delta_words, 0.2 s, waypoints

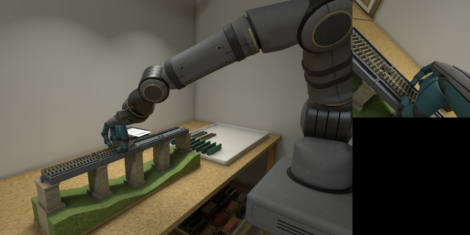R -161 204 521, -14 99 4, -78 -13 62, 13, tips 16 19 91, 15 57 92, 4 33 54. Base. Camera 1181, 0 23 97, 100 1 0

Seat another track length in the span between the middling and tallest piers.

R right 0 open 6t499495500i499505500m500500502 B500500500
